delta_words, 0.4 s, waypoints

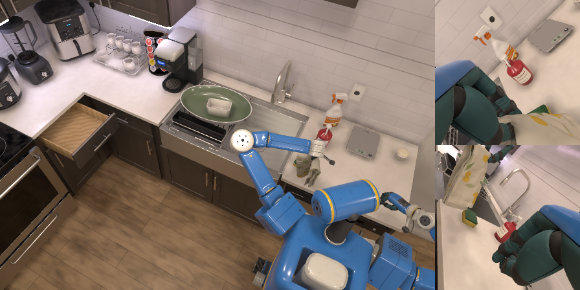R 811 1347 709, -20 91 38, -41 -42 81, 0, tips 10 44 120, 23 46 124, 3 52 126. L 521 1272 921, 3 100 6, -47 7 -88, 4, tips 4 -28 123, 21 -43 123, 3 -50 127. Base. Camera 2468, 2 79 61, 100 -3 0

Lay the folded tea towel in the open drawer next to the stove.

R left 1 tipaway 0t499499500i500500500m500499499 L left 1 tipaway 0 close 4t516458483i496520487m503517490 B483579496
